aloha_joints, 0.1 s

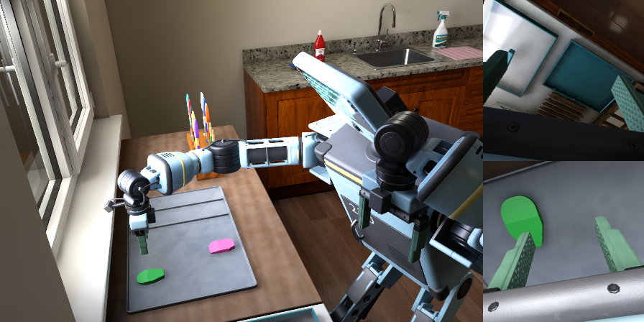R joints 113 36 -81 48 -97 93 31, 658 -398 92, 2 -1 -100, -34 -94 0, 64. L joints 156 49 -82 108 -50 115 -110, 353 239 385, 0 0 -100, 0 100 0, 110. Torso joints 414. Base. Camera 894 665 903, -43 -77 -47, -86 51 -6
[2.727, 0.860, -1.436, 1.892, -0.866, 2.010, -1.912, 1.00, 1.980, 0.635, -1.413, 0.832, -1.699, 1.626, 0.540, 0.58, 0.414, 0.000, 0.000, 0.000]

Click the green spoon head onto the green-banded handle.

[2.728, 0.854, -1.436, 1.892, -0.865, 2.009, -1.908, 1.00, 1.979, 0.637, -1.412, 0.831, -1.698, 1.625, 0.537, 0.58, 0.414, 0.003, 0.021, 0.019]
